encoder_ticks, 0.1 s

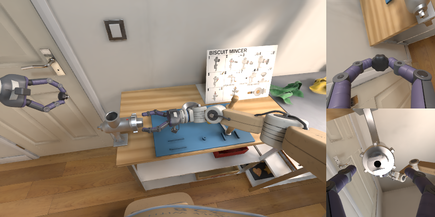R joints 51 26 -78 68 -15 47 -29, 425 11 137, 0 100 0, -95 0 31, 88, tips 0 -53 146, 0 52 146. L joints 97 67 -86 104 -54 9 110, 497 299 255, 49 -50 -72, -74 20 -64, 23, tips 0 19 145, 0 -20 146. Torso joints 495. Base. Head -9 49. Camera 99 -11 582, 65 -11 -75, -16 -99 0
2629,2343,1156,2826,1873,2581,1721,88,0,-53,146,0,52,146,3152,2810,1071,3230,1431,2152,3296,23,0,19,145,0,-20,146,495,0,0,2048,1944,2601

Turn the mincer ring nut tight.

2648,2334,1078,2819,1983,2581,1463,88,0,-53,146,0,52,146,3152,2810,1071,3230,1431,2152,3296,8,0,-4,134,0,15,127,495,0,0,2048,1946,2601
